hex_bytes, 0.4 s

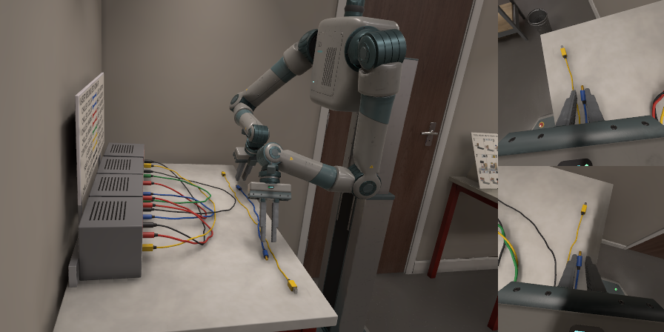R 22 538 1585, -19 87 46, 92 0 38, 21. L 116 538 1044, 6 86 -50, -99 0 -12, 21. Base. Camera 598, 3 29 96, 99 -11 0

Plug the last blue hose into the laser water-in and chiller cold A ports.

7907F589D8197FD7CFD617958118897DD7FC80BD62800800800
